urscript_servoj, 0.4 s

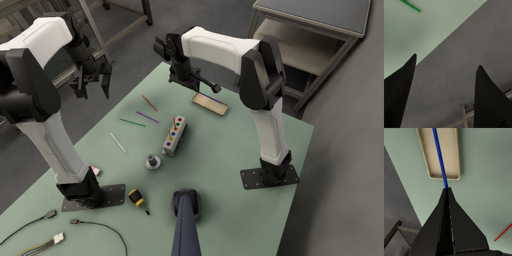R joints 41 31 71 70 106 -17, 399 -87 103, 28 -13 -95, -79 53 -31, 3. L joints 2 23 77 78 92 -1, 399 295 116, 3 4 -100, 6 100 4, 75. Camera -92 -8 630, 52 -6 -85, -12 -99 0
servoj([0.7125, 0.5338, 1.2445, 1.2281, 1.8567, -0.2929]) # right
rq_move(245) # right
servoj([0.0381, 0.4079, 1.3464, 1.3607, 1.6085, -0.0230]) # left
rq_move(0) # left

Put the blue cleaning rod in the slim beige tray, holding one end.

servoj([0.6866, 0.7895, 1.0100, 1.3767, 1.9570, -0.2627]) # right
rq_move(255) # right
